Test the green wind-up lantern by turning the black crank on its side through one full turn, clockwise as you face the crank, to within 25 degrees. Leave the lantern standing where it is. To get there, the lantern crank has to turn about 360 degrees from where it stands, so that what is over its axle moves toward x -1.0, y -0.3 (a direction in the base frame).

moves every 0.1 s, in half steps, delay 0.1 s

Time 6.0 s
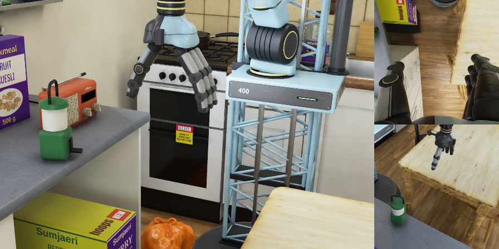C519 R494579525500600500594500465152t500408676i530590678m500590678r470590678e534466624

hold
R497500504503496501500
R491500509510490502500
R486502516517482502500
R479506524525476505500
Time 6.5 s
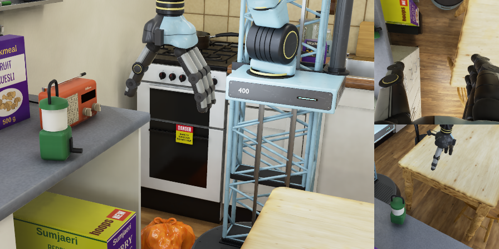C519 R493578526499600504595502469152t500408676i530590678m500590678r470590678e534466624

R475508533531468507500
R470510538538462508500
R469516541541460510500
R469518541543458509500
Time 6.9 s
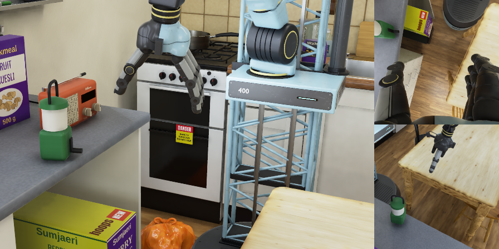C519 R487580533491596525599511494152t500408676i530590678m500590678r470590678e531470618

R470520542543458509500
R470520542543458509500
R473524543541458510500
R473524543541458510500
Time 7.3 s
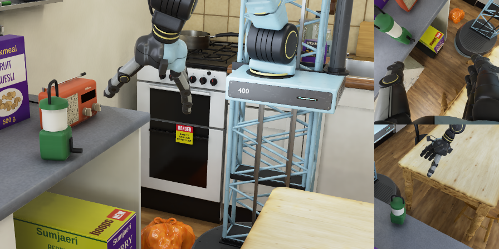C519 R481584542475585547595513527152t500408676i530590678m500590678r470590678e530475610

R471524544541458510500
R471526544544458511500
R473526543542458512500
R474526545541458510500
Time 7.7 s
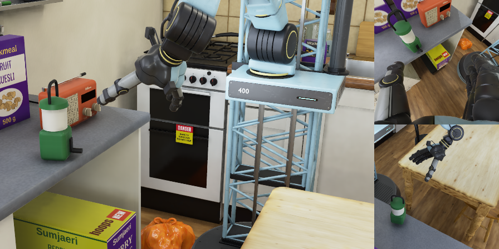C519 R474589551454567558582507557152t500408676i530590678m500590678r470590678e532478605

R472526546541458510500
R471528544543458509500
R473528543541458510500
R474528545540458508500
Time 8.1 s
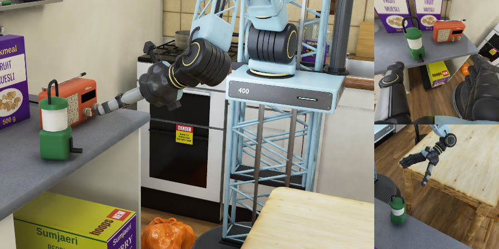C519 R468593560433546558562491578152t500408676i530590678m500590678r470590678e534480601

R473528548540458508500
R470530547541458510500
R470530547541456510500
R470528547540456508500
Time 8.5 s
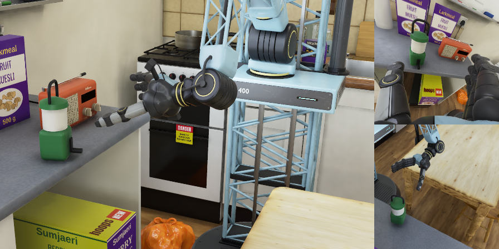C519 R461599569415526546538471588152t500408676i530590678m500590678r470590678e535482598

R468526548540458508500e489516488
R467528549542458507500e481520485
R466528547542458507500e480524483
R464526548540458508500e479526482
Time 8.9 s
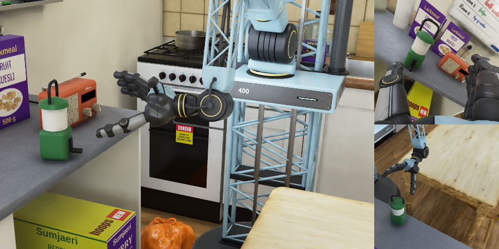C519 R454604578403511524514446583152t500408676i530590678m500590678r470590678e533485595

R465526545538460508500e476530483
R467522540535462507500e472530485
R472518533531468507500e471526488
R475514526525474505500
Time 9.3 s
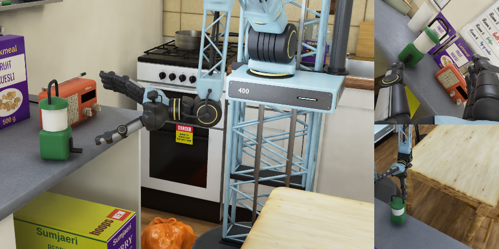C519 R447608586400503498497427568152t500408676i530590678m500590678r470590678e528491592

R481510519518480504500
R485506515511486503500
R493504508507492501500
R497502504
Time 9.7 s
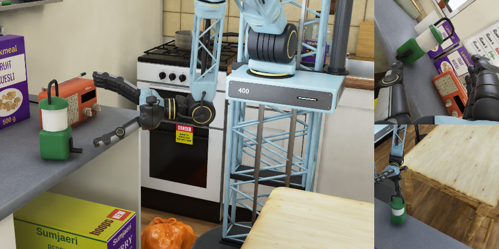C519 R443610589401501486491419558152t500408676i530590678m500590678r470590678e524494591

hold
hold
R497500499
R491504500500498500500
R482508500
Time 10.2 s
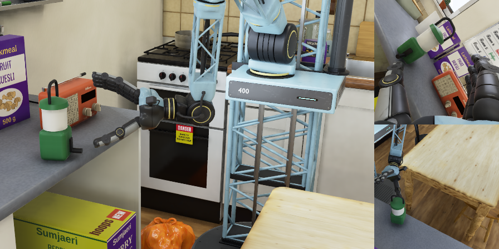C519 R443610589401501485491419557152t500408676i530590678m500590678r470590678e524494591

R473508500500498500500
R468508499
R462508501
R460508501e474512507
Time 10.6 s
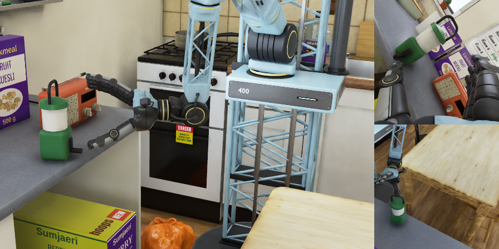C519 R438612589401501484490418557152t500408676i530590678m500590678r470590678e521497590

R464504500
R473504500
R485504497500498500500
R492506493
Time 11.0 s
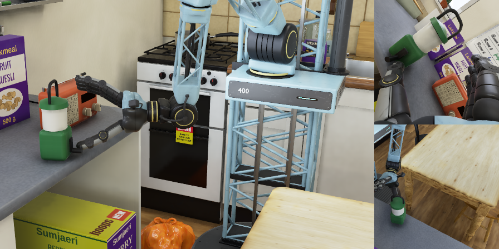C519 R431613589401501484490418557152t500408676i530590678m500590678r470590678e517498591

R494508489501498502500
R496508484499498503500
R497508481498496501500
R497506481500496500500
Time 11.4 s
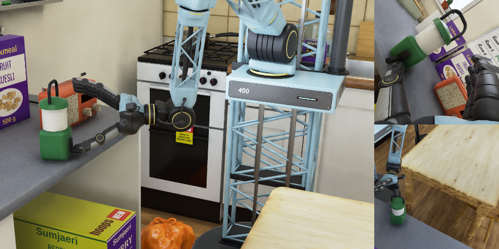C519 R430614586402500483490418557152t500408676i530590678m500590678r470590678e516501590

R498502483501496502500
R499502480501496502500
R502500478499496503500e498508496
R505500479498500505500
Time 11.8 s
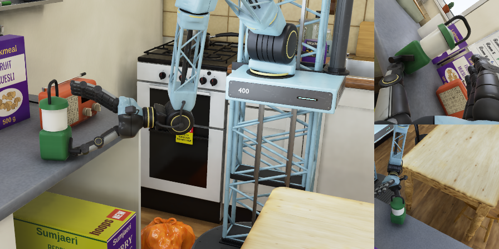C519 R429615583402499480489418556152t500408676i530590678m500590678r470590678e517502588

R509500478498504510500
R513498477498508514500
R520496478499514516500
R523492479498522517500t500499500
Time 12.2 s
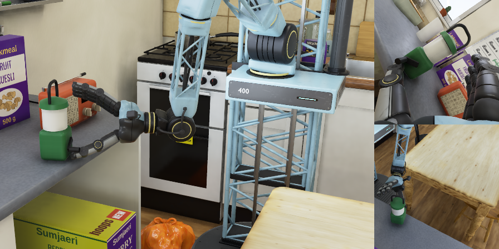C519 R431615578402493482495418557152t500408676i530590678m500590678r470590678e518506585

R526490475497528515500
R524488476497530513500e520518478
R520484478498528510500e515510485
R517480485499526507500t500501500e513504491
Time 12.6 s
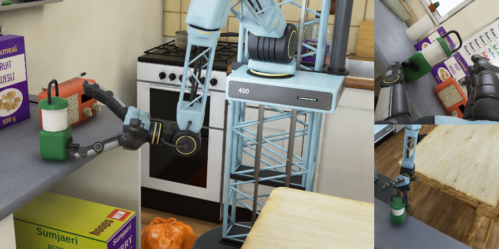C519 R436613574402483499514419557152t500406676i530590678m500590678r470590678e523511579

R513476486497522504500e512494498
R509474491498518501500
R504472495498516496500t500501500
R502470499497512495500
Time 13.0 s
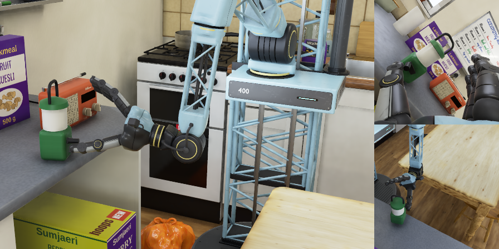C519 R439608572403480515525420555152t500407676i530590678m500590678r470590678e525510578

R500470504497508490500
R497470511498506488500
R495470516498504488500
R494472519498502488500
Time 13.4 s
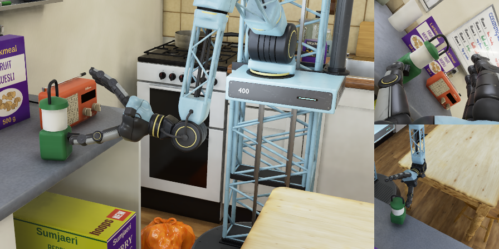C519 R439603573403486522524420554152t500407676i530590678m500590678r470590678e527501583

R494476523498500488500
R494480528497498486500e497452547
R495486530500496487500
R495490530500494487500
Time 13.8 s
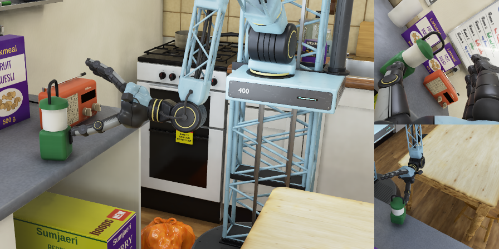C519 R437597578402496522516419556152t500407676i530590678m500590678r470590678e527490594

R495496530500492491500
R495500534499490494500
R493508535498488496500
R491512531498486496500
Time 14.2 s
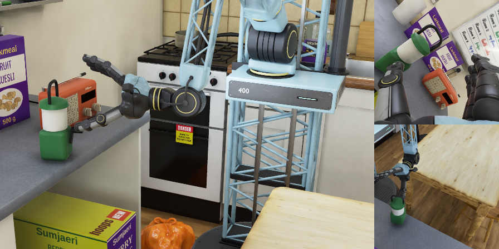C519 R436597583401502517508418556152t500407676i530590678m500590678r470590678e527485598

R491516530499486498500
R491520527501486497500
R494528523500488500500
R495530516500488500500e472522494
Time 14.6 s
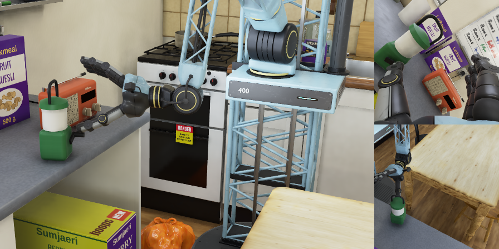C519 R434600589400504507501418558152t500408676i530590678m500590678r470590678e525485600

R494532510501490502500e469528489
R492532506501490502500
R493532499499488503500
R492532493499486503500t500499500
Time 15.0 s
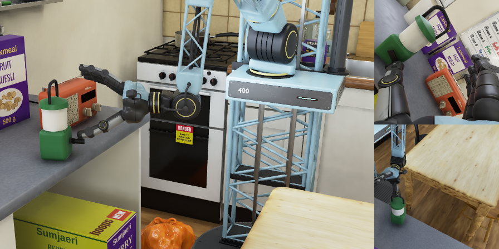C519 R433606591400503499497418557152t500408676i530590678m500590678r470590678e519490598

R488528490499484503500
R486524487499482503500
R489518488500484500500
R493510490500490500500
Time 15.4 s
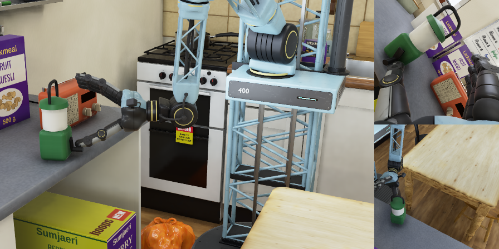C519 R431612589401501489493418557152t500407676i530590678m500590678r470590678e514497594

R497504495500494500500
R498502496
hold
hold
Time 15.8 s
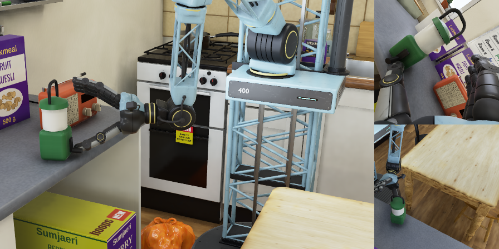C519 R430614588401501483490418557152t500407676i530590678m500590678r470590678e513499594

R505496504
R509492509500502500500
R522490507e507490505
R538490503e513488503
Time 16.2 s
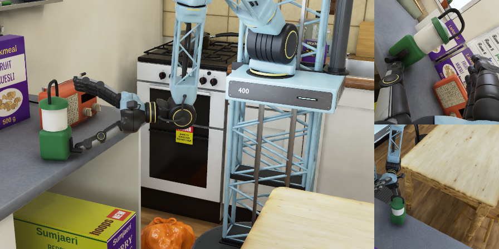C519 R431613588401501484490418557152t500407676i530590678m500590678r470590678e514498594

R556486500e526486498
R572480496e538480496
R579474495e544474498
R572470496e546472501
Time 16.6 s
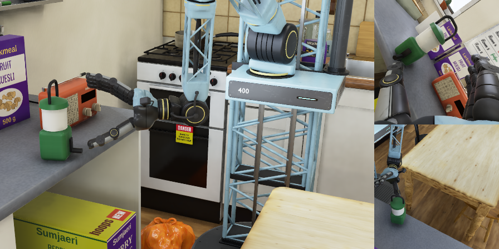C519 R444610588401501484490418557152t500407676i530590678m500590678r470590678e521493594

R557470497e539472507
R541476497
R521484498
R511490499
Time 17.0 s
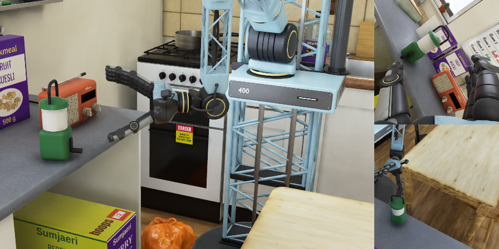C519 R454605588401501484490418557152t500407676i530590678m500590678r470590678e527488596

hold
hold
hold
hold
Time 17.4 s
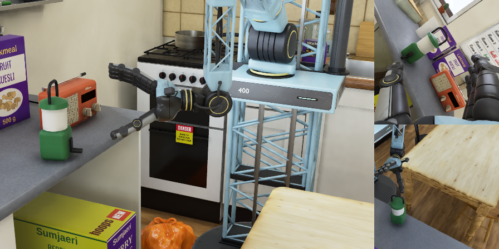C519 R455603588401501484490418557152t500407676i530590678m500590678r470590678e528487596

hold
hold
hold
hold
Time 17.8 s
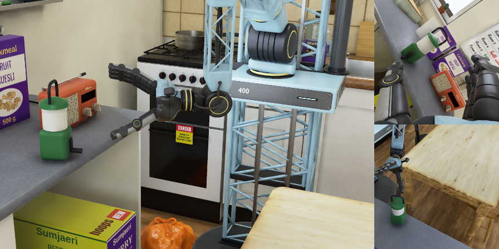C519 R455603588401501484490418557152t500407676i530590678m500590678r470590678e528487596

hold
hold
hold
hold
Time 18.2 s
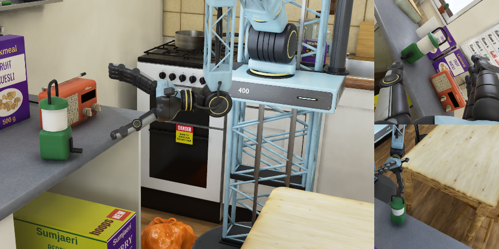C519 R455603588401501484490418557152t500407676i530590678m500590678r470590678e528487596

done
